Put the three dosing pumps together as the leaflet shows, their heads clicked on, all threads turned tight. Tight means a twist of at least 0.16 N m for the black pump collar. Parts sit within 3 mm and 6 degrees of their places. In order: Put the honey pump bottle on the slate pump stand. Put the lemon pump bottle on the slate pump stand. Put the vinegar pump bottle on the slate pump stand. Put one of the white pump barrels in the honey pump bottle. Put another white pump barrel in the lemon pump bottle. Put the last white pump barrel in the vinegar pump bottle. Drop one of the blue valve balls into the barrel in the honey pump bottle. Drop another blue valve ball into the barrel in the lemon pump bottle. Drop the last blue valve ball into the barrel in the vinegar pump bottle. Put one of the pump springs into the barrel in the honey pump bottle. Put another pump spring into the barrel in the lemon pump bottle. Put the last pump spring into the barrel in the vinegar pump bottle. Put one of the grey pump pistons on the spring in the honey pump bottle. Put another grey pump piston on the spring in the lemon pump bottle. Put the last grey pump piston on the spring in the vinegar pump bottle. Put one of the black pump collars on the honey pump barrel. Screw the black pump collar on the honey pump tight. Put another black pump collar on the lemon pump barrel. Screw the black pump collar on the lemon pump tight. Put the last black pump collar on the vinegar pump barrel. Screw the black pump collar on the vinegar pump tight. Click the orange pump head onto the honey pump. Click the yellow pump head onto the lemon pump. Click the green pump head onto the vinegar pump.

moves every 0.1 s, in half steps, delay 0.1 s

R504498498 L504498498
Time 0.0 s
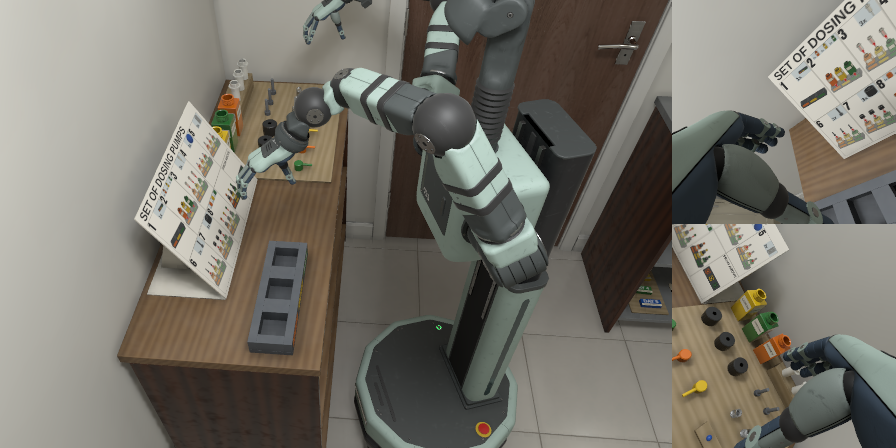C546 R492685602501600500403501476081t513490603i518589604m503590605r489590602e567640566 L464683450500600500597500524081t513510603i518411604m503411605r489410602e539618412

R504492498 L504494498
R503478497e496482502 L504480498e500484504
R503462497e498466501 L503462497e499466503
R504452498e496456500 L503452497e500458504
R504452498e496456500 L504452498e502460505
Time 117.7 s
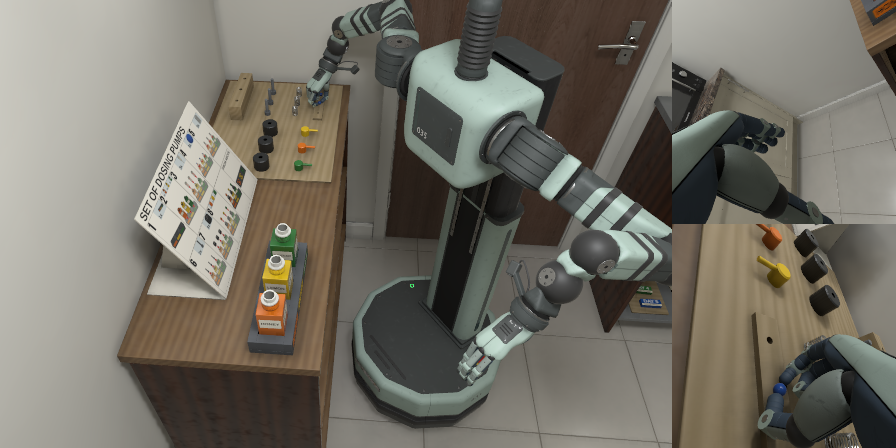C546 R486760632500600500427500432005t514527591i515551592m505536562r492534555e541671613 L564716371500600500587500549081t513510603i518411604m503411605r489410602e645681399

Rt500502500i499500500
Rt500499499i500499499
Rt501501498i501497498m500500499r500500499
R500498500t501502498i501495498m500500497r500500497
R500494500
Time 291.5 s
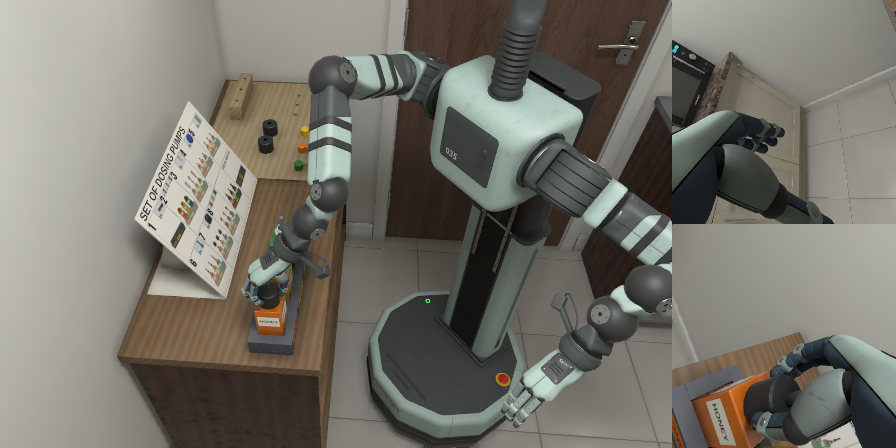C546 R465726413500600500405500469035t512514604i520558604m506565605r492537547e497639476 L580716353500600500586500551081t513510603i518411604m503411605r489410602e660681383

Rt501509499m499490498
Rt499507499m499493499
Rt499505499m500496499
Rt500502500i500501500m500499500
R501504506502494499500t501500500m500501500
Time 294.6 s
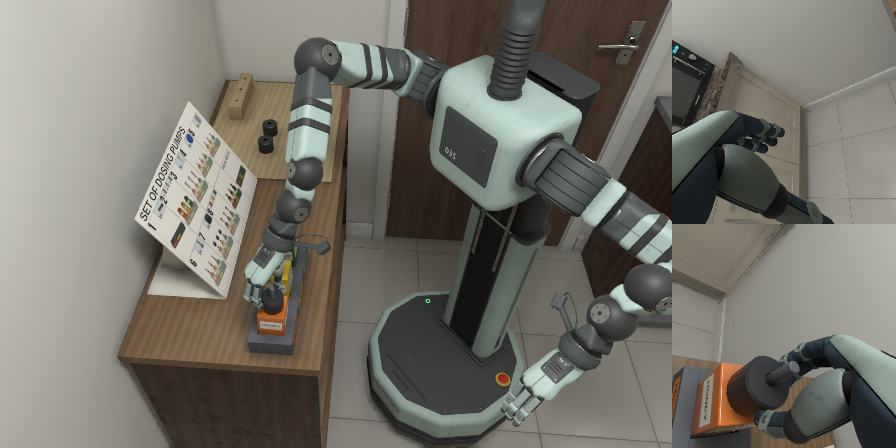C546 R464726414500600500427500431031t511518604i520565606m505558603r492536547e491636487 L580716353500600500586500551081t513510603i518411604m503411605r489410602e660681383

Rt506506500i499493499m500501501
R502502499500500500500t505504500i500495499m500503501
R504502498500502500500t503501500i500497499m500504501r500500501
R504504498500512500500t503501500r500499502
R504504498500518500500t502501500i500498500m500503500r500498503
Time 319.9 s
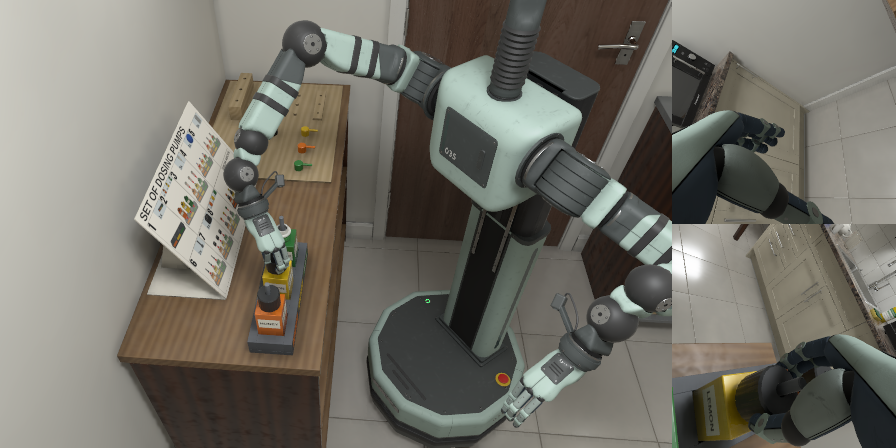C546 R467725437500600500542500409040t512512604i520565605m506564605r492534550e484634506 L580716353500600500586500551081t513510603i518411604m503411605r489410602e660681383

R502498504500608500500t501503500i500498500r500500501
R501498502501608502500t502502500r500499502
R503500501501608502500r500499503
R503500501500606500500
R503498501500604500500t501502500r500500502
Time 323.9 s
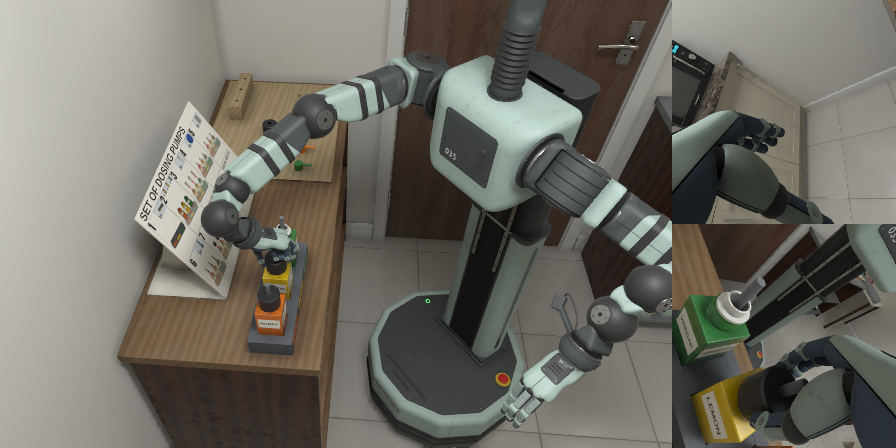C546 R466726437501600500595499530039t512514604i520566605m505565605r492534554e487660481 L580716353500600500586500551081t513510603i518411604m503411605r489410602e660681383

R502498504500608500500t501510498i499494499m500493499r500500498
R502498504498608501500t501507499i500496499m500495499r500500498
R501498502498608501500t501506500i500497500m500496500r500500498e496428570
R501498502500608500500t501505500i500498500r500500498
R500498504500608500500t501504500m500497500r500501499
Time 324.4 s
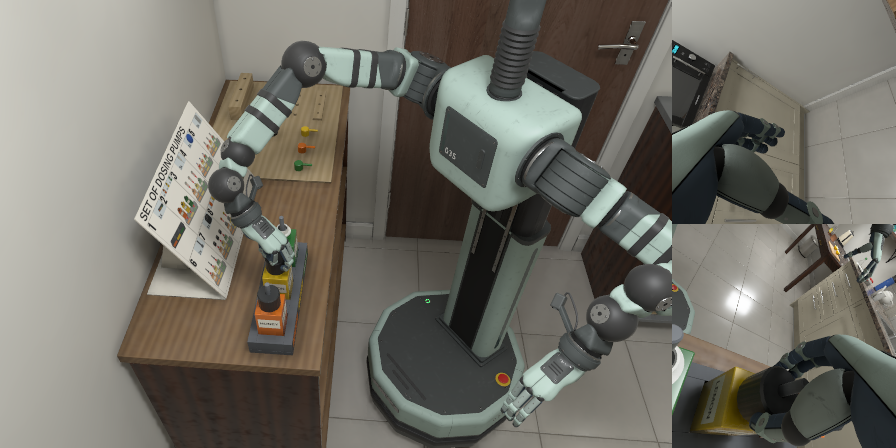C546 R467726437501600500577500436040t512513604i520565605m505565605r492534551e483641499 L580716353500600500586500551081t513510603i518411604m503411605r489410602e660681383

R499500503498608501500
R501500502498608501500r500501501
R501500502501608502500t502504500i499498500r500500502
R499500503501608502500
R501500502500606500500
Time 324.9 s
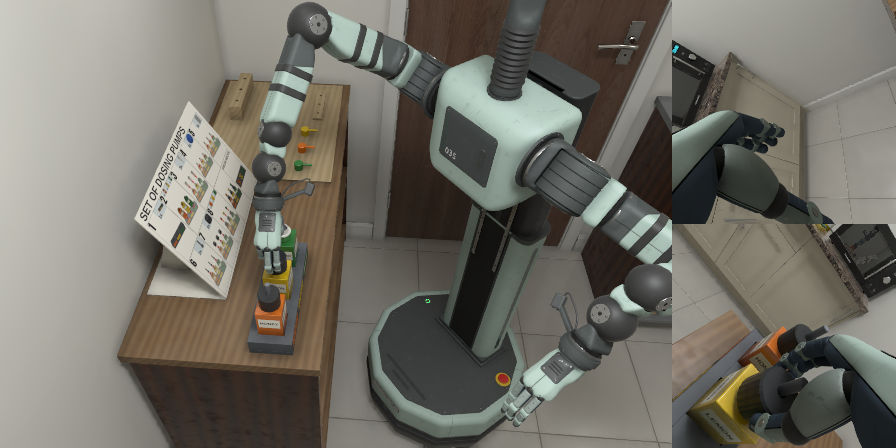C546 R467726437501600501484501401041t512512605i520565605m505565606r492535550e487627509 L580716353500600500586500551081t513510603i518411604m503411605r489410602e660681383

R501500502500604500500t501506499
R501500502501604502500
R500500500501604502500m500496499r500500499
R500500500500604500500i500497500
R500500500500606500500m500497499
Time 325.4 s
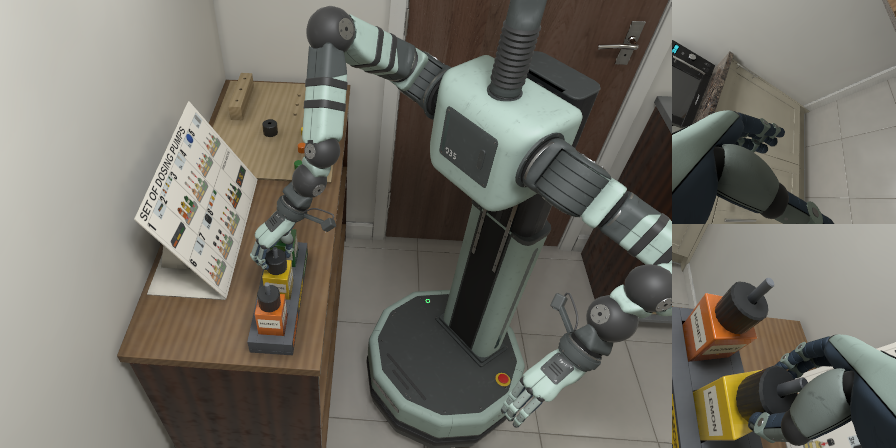C546 R467726438501600501409501459041t513512604i520566605m505565606r492535551e498623490 L580716353500600500586500551081t513510603i518411604m503411605r489410602e660681383

R503500501501580502500t500503500i500499500m500499500
R503500501501536502500t500501500i500501500m500501500r500500501
R501498502500496500500t501500500
R502498504500468500500t501499500i500502500m500501500e485492524
R500500504500438500500m500501500
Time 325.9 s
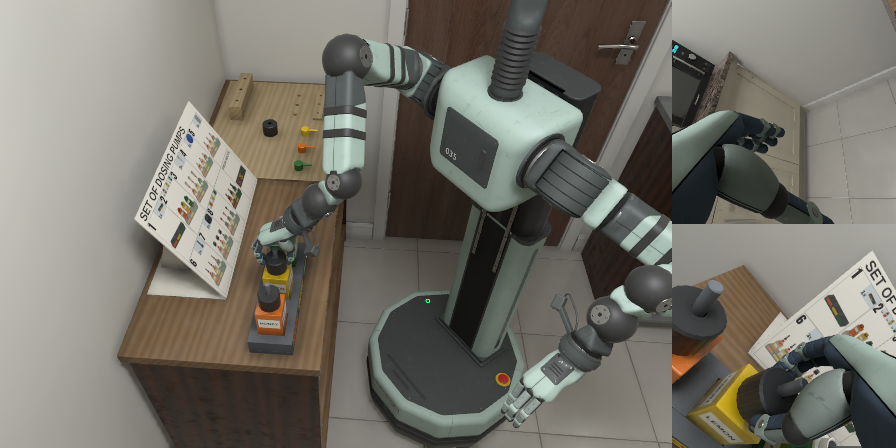C546 R467726437500600501401500510043t512511604i520566606m505566605r492535551e504628477 L580716353500600500586500551081t513510603i518411604m503411605r489410602e660681383

R501500502499408498500t500498500i500502500m500502500
R501500502499394498500t500495500i500505500m500506500
R502498504500394500500t500494500i500506500m500507500r500499502
R501498502500396500500t500496500m500505500r500499503
R500498500497394499500i500502500r500499503
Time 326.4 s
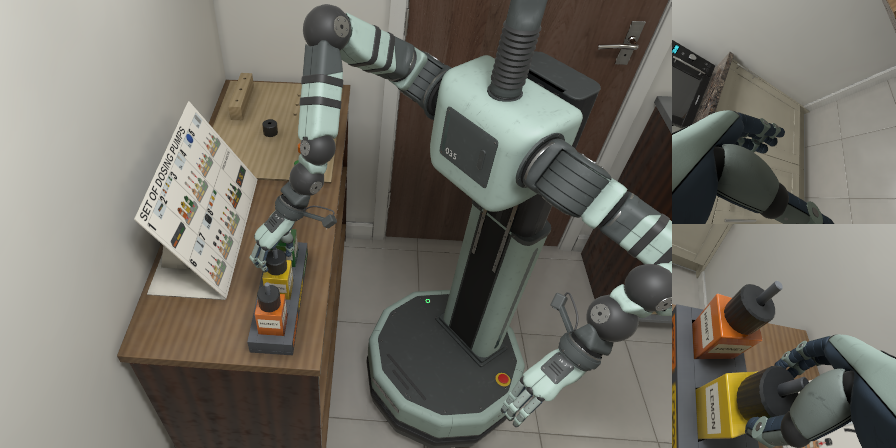C546 R467726438500600502424501435052t513507604i520571606m505571606r492535552e494623498 L580716353500600500586500551081t513510603i518411604m503411605r489410602e660681383

R501500502497392499500r500500502
R499498503499388498500
R499498503499386498500r500500501
R501500502497386499500
R501500502500388500500
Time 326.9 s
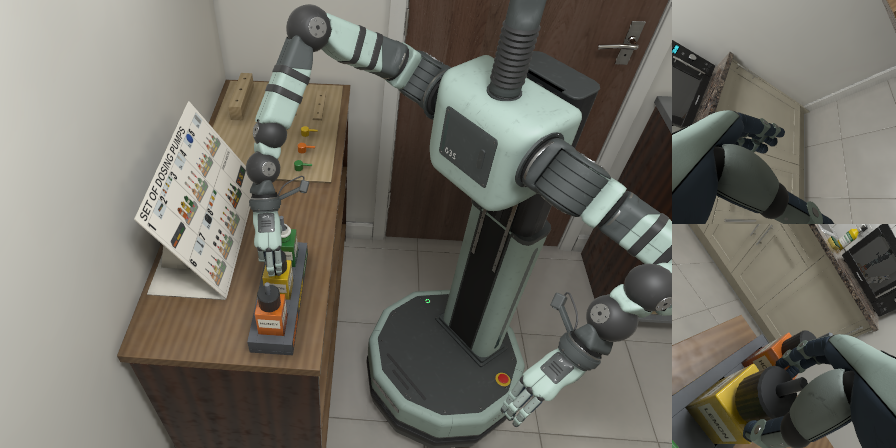C546 R467726437500600501517501402056t513505604i520573606m505573606r492534555e485631508 L580716353500600500586500551081t513510603i518411604m503411605r489410602e660681383

R502500504500388500500
R502500504500388500500
R502500504500388500500
R502500504502388499500
R502500505502390499500e519584430
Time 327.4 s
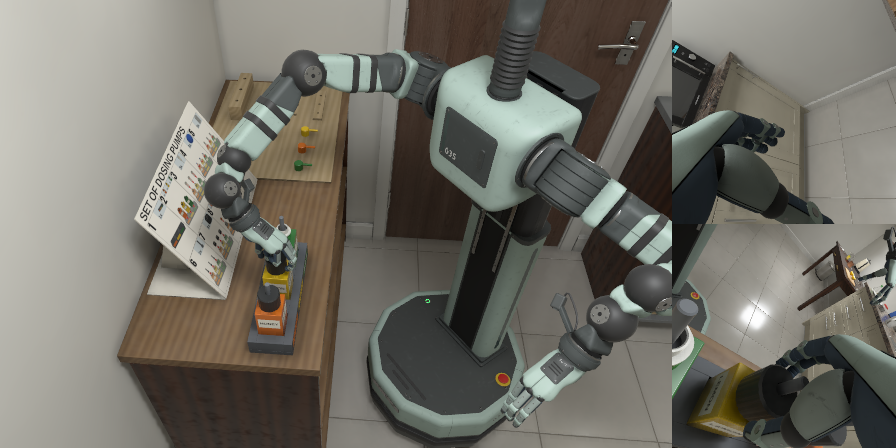C546 R466726437500600499595500469056t513505604i520573606m505573606r492534555e483648492 L580716353500600500586500551081t513510603i518411604m503411605r489410602e660681383

R502498505500400500500t500504500i500498500m500497500
R503496503500422500500t500506500i500496500m500495500
R502498504502450499500m500495500e521526464
R502498505502478499500t500505500i500496500m500495500
Rt500504500i500495500m500496500
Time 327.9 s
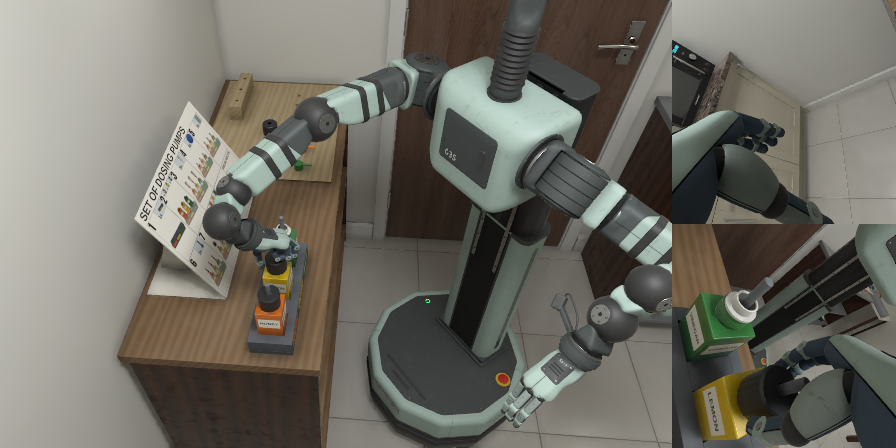C546 R466726437502600500588498548048t513510604i520570606m505569606r492534555e489663478 L580716353500600500586500551081t513510603i518411604m503411605r489410602e660681383

Ri500499500m500498500
Rt501513498i499494499m500493498r500500499
R502500504500516500500t502524495i499489498m500488497r500500497
R502500504501558502500t502525494i499488498m500487496
R500498504501594502500t502521495m500488497
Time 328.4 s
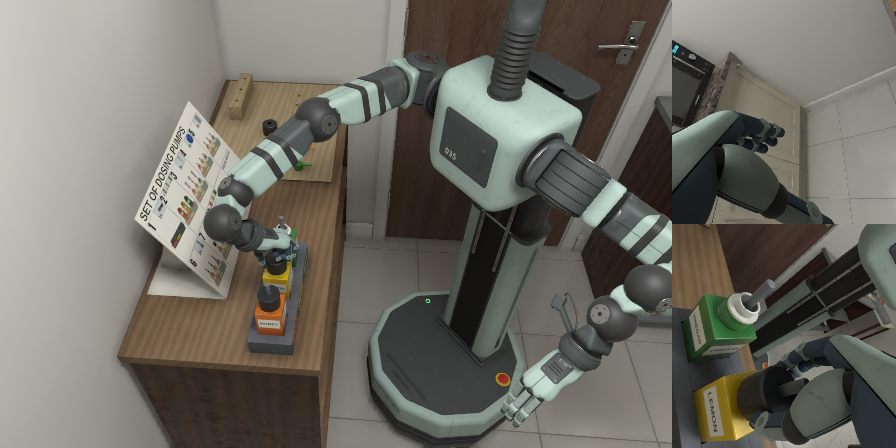C546 R467726437502600500589498546039t513514604i520566605m505566605r492534554e489662478 L580716353500600500586500551081t513510603i518411604m503411605r489410602e660681383

R500498504498606501500t501516497i499492499m500491498r500500498
R502498504498606501500t501511499i499494500m500493499r500500498
R502498504498608501500t501508499i499496500m500495499r500500498
R501498502500608500500t501506500i500497500m500496500r500500498
R501500502500606500500t501505500i500498500
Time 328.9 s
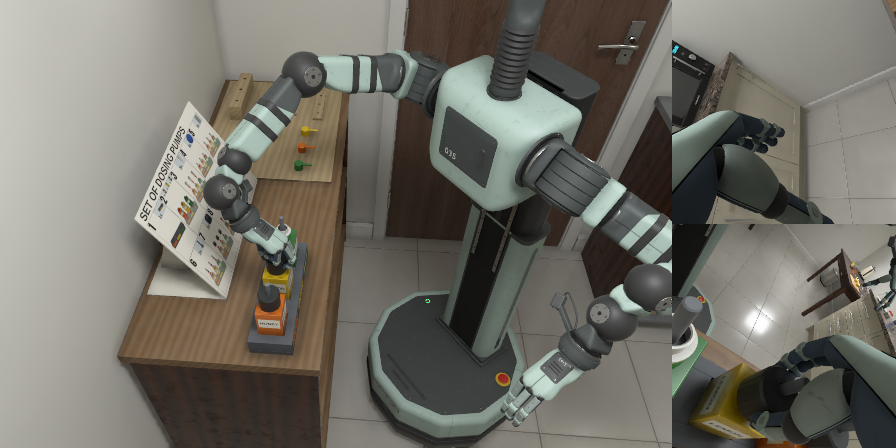C546 R467726437500600500588500453040t512514604i520566605m505566605r492534551e483644495 L580716353500600500586500551081t513510603i518411604m503411605r489410602e660681383

R501500502498606501500t502504500m500497500r500501499
R502500504498606501500t502504500i499499500m500498500r500501500
R502500504500606500500t502503500i499500500r500501501
R501500502500606500500r500500502
R501500502500606500500m500498499r500500503e519474489
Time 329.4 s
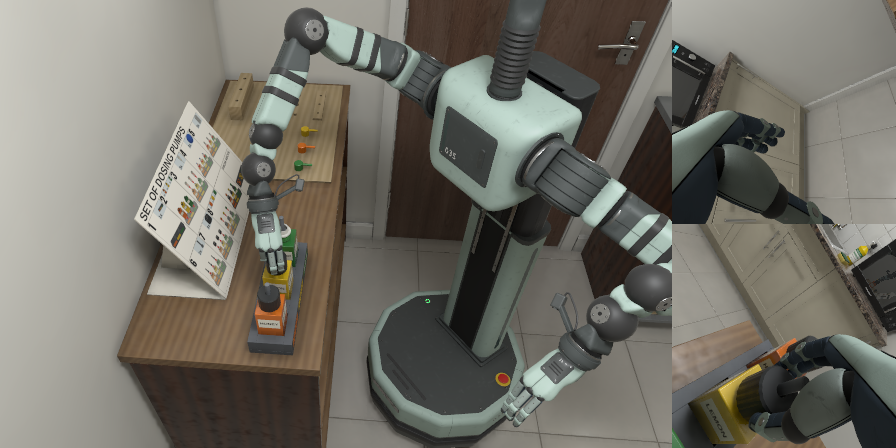C546 R467726437501600501506501400041t512512605i520566606m505566606r492535550e485630510 L580716353500600500586500551081t513510603i518411604m503411605r489410602e660681383

R501500502501604502500t501502499
R501500502501602502500t501503499
R502500499501602502500t501504499i500498499m499497499
R502500499501602502500t502509499i500496499m499495499r500500499
R500500500501604502500t502511499i500494499m500494499r500500498
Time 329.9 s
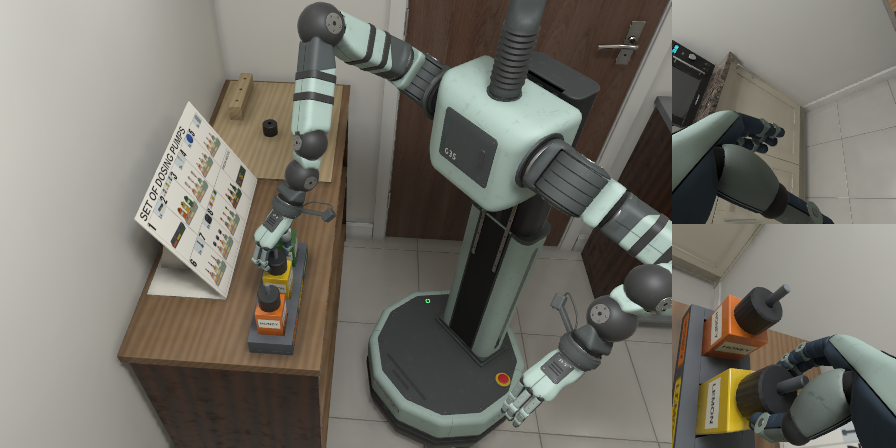C546 R467726438501600501420502440041t512513604i520567605m505566605r492535553e493624497 L580716353500600500586500551081t513510603i518411604m503411605r489410602e660681383

R500498500500596500500t501508499i500497500m500496499
R502498499498558501500t500502500i500499500m500499500r500500501
R501500502500516500500t500499500i500501500m500501500
R500500504500482500500t500499500i500502500m500502500
R500500504500454500500t500499500m500502500
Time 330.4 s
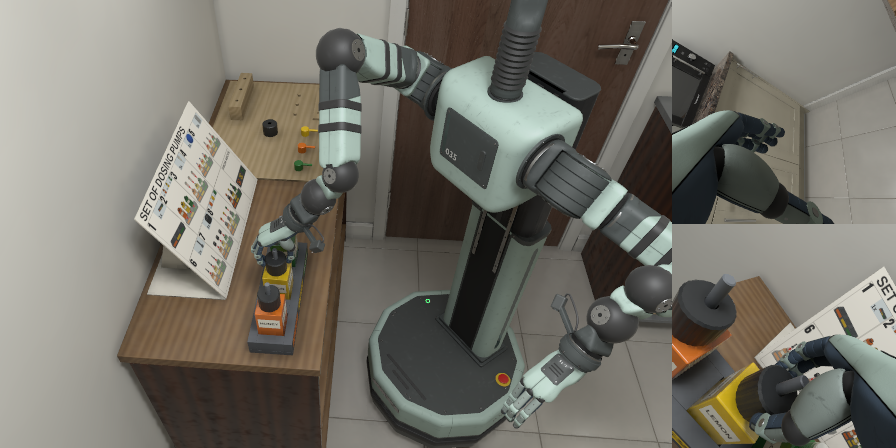C546 R467726438501600501400501499041t512512604i520566605m505565605r492535552e501627481 L580716353500600500586500551081t513510603i518411604m503411605r489410602e660681383

R501500502500424500500t500499500i499502500m500502500
R501500502500402500500t500496500i499504500m500504500e453490591
R499498503500396500500t500493500i500505500m500506500r500500501
R499500503500396500500t501495500r500499502
R501500502497394499500
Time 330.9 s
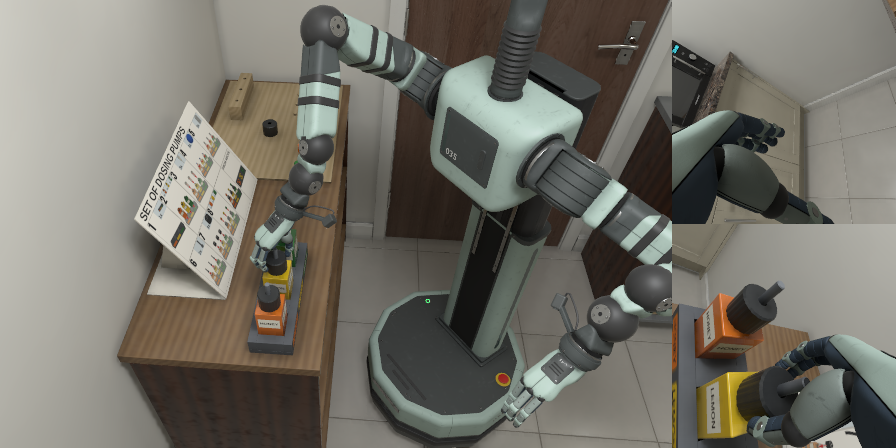C546 R467726438500600502426501433050t512508604i519571605m505570605r492535553e492624499 L580716353500600500586500551081t513510603i518411604m503411605r489410602e660681383

R501498502497392499500
R500498500497390499500r500500501
R500498500499390498500
R501500502500390500500
R501500502500390500500
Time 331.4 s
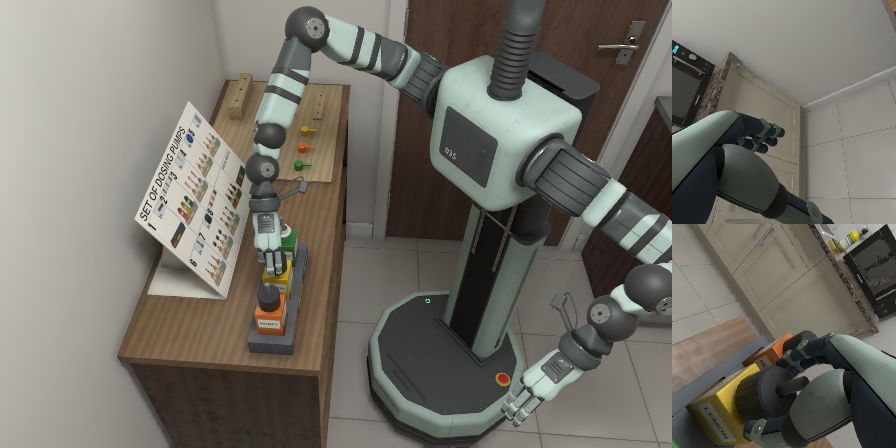C546 R466726437500600501518500402055t513505604i520573605m505573605r492534555e485632509 L580716353500600500586500551081t513510603i518411604m503411605r489410602e660681383

R501500502500392500500
R503500503499392498500
R504500505499392498500
R503500503500394500500
R502498504501394502500e524574426
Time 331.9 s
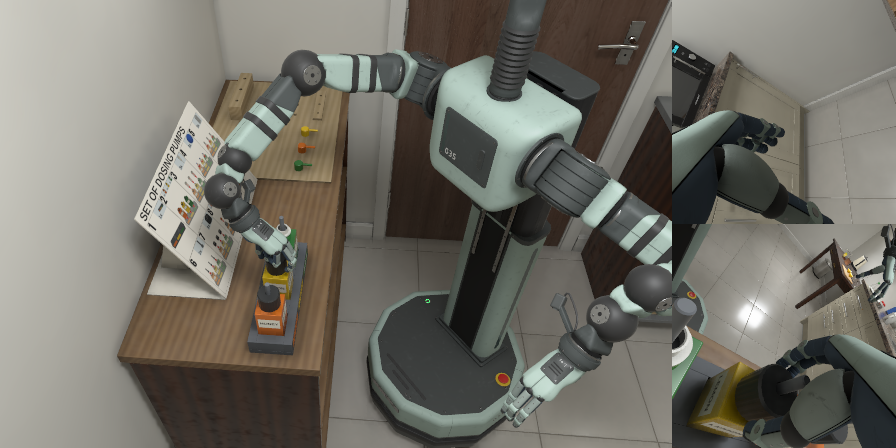C546 R466726437501600499594499466056t513505604i520573605m505573605r492534555e483648493 L580716353500600500586500551081t513510603i518411604m503411605r489410602e660681383

R502498505503398501500t500503500i500498500m500498500
R504498505502418499500t500506500i500494500m500495500
R504498505502444499500t500509500m500491500
R502498505500472500500t500505500i500495500m500495500
Rt500504500i500495500m500495500
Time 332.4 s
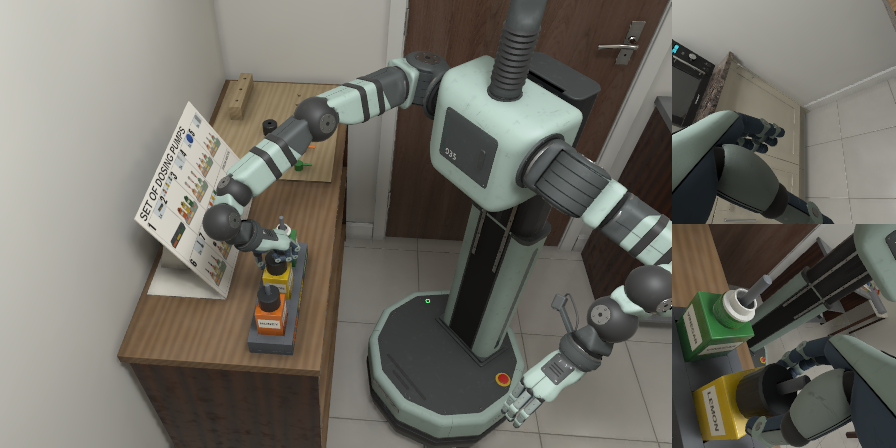C546 R467726437502600500588498547046t513510604i520568605m505568605r492534555e489663478 L580716353500600500586500551081t513510603i518411604m503411605r489410602e660681383

Rt500504500i500495500m500499500
Rt501513498i500494499m500493498r500500499
Rt502528493i499488498m500487496r500500498
Rt504538486i498482496m500482493
R502498504500502500500r500500498
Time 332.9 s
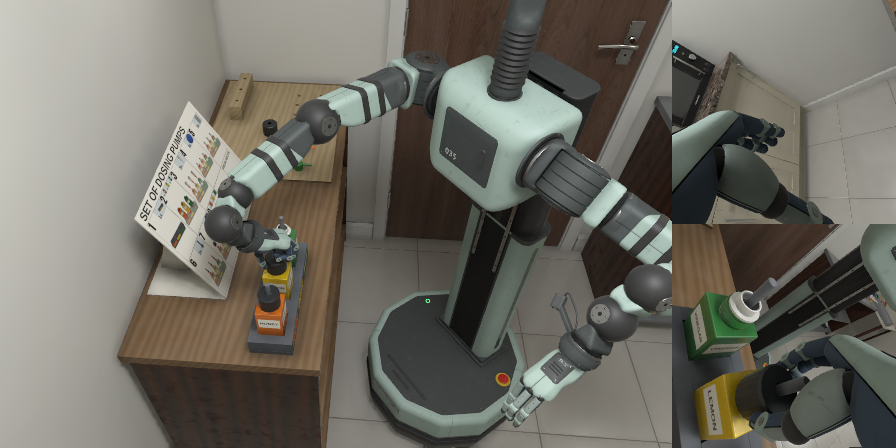C546 R467726437502600500587499550039t513514604i520565605m505564605r492534554e490663477 L580716353500600500586500551081t513510603i518411604m503411605r489410602e660681383

R502498504500508500500i498480496m500481494r500500498
R500498504500542500500t504533489i498481496m499482495r500500498
R500498504500580500500t503528492i498484497m499485496r500500498
R501500506500598500500t503522495i498487498m499488497r500500498
R500500504500604500500t502516497i499491499m500491498r500500498
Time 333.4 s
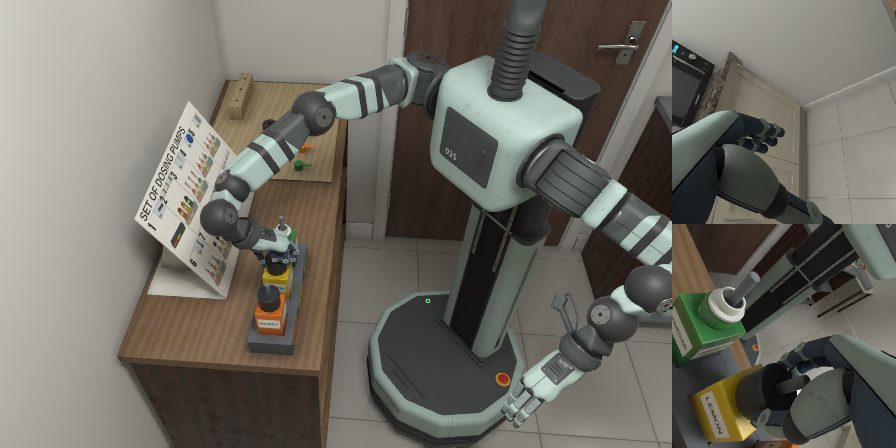C546 R467726437501600500598499520037t512515604i520565605m505564605r492534551e487659482 L580716353500600500586500551081t513510603i518411604m503411605r489410602e660681383

R500500504500604500500t502512498i499493499m501493498r500500498
R502498504498604501500t502509499i499494499m501495499r500500498
R502500504498604501500t502510499r500501498
R500500504500604500500t502516497i499492499m500493498e502446563
R500498504500604500500t503524494i499489498m500489497
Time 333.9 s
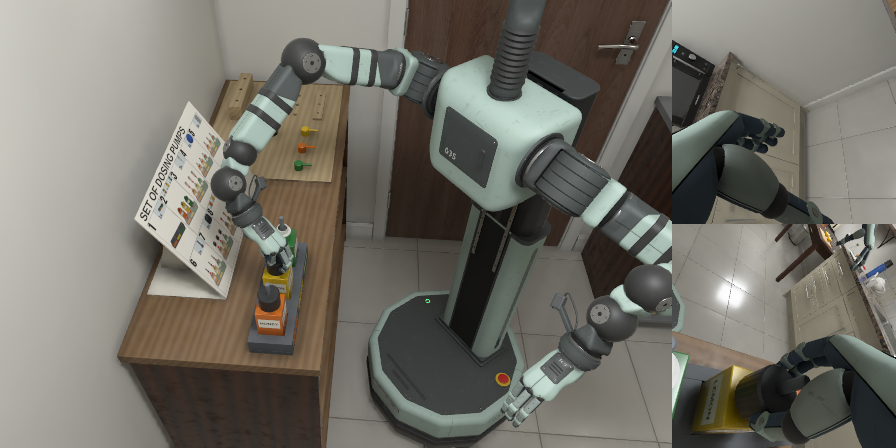C546 R467727437501600500571500430039t512513605i520565605m505564605r492534548e483640500 L580716353500600500586500551081t513510603i518411604m503411605r489410602e660681383

R502498504500604500500t504529492i499487497m499487496r499501499
R502500504500602500500i498486497
R502500504500602500500
R503498503501604502500t504526493i498487498r500501500
R503500501501604502500t503524494i499488498m501489497e526476455
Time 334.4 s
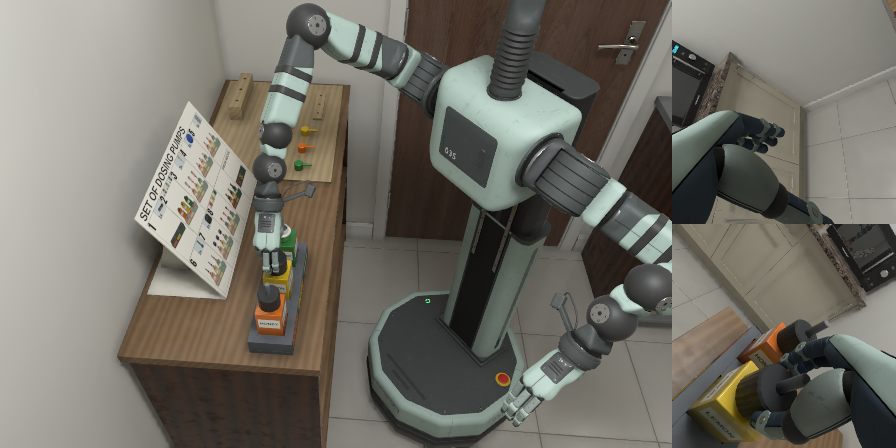C546 R466727437501600501481501402038t513514604i520565605m504563605r491536547e486628509 L580716353500600500586500551081t513510603i518411604m503411605r489410602e660681383

R503500501500602500500t503522495i499489498m501490497
R503500501500602500500t502520496m501491498
R503500501501604502500t502519496i499490499
R502498499501596502500t502518497i499491499m500492498
R502498499501560502500t504517497
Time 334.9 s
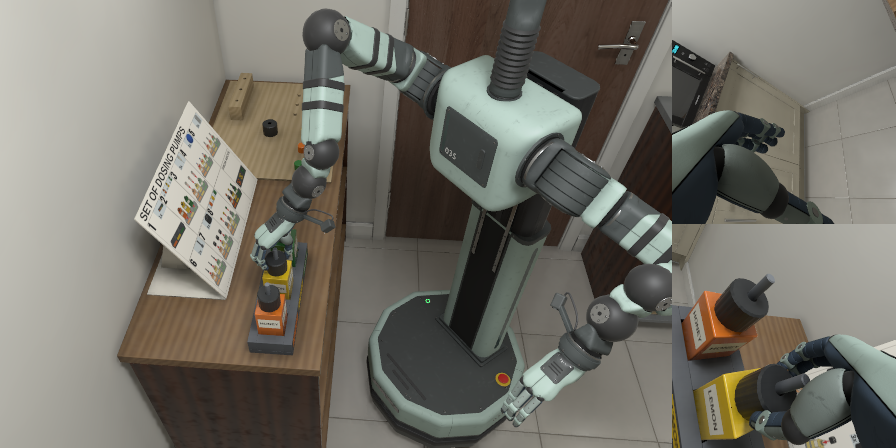C546 R467727438501600501408501461038t512514604i520565605m505564605r491536547e496625490 L580716353500600500586500551081t513510603i518411604m503411605r489410602e660681383

R501498502500524500500t507517497i499493499
Rt509516497m499492498
Rt510516497
R501498502500502500500
R501498502500512500500t509518497i498492499m499491498
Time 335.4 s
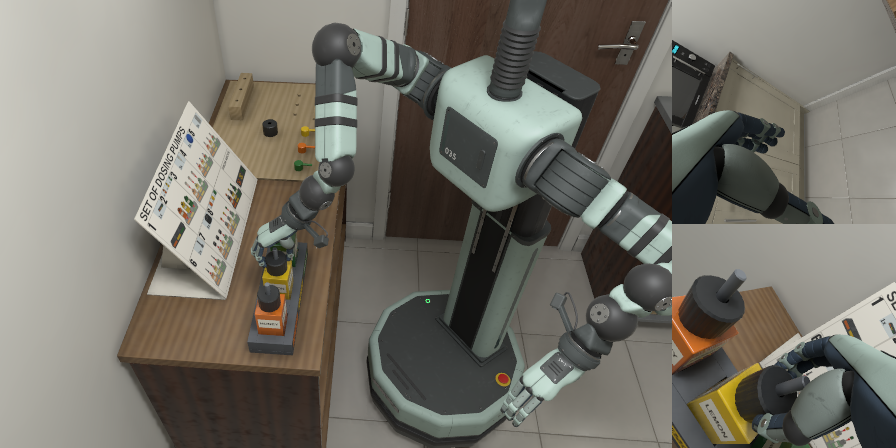C546 R467727438501600501401501486039t510513604i521564605m505564605r491536547e499627483 L580716353500600500586500551081t513510603i518411604m503411605r489410602e660681383

R501498502500522500500t509521495i498491498m500490497
R500498500500516500500t509522495i498490498
Rt510522495
R501498502
hold
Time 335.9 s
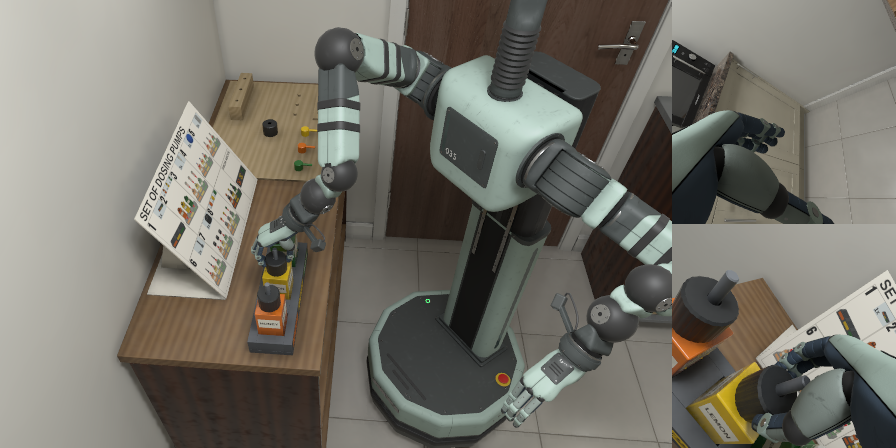C546 R466727438501600501400501496038t510513604i521564605m506564605r491536547e501628481 L580716353500600500586500551081t513510603i518411604m503411605r489410602e660681383

R501498502500504500500t511520496i498491499
R501498502500514500500
R501500502500522500500t511519496m499491498
R501500502500518500500i497492498
Rt510518497m499492498
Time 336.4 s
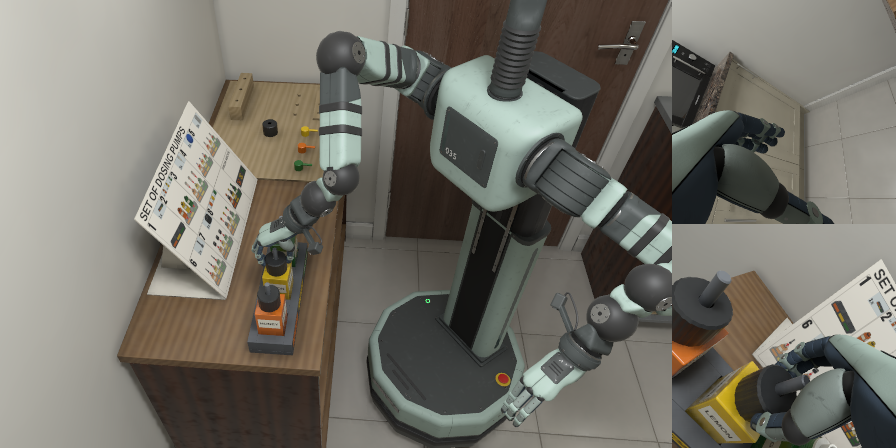C546 R467727438501600501400501505038t511513604i521564605m505564605r491536547e501629479 L580716353500600500586500551081t513510603i518411604m503411605r489410602e660681383

Rt510517497
R501498502t511518497i498492499
R501498502500504500500t512522495i498490498m500490497
R501498502500514500500
R501498502500522500500
R500498500498518501500m499490497
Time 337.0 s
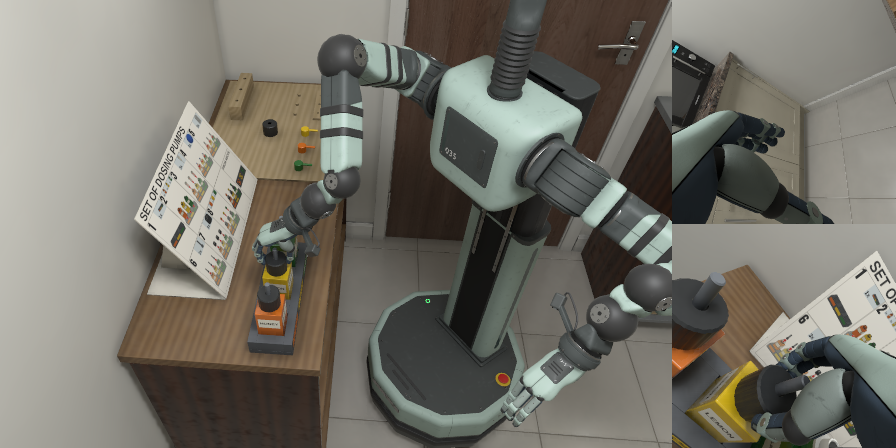C546 R467727438501600502401501512039t510513604i520565605m506564605r491536547e502629478 L580716353500600500586500551081t513510603i518411604m503411605r489410602e660681383

hold
hold
Rt511517497i499492499m499492498
Rt504506500i499497500m500497500
Rt500499500i499500500m501501500
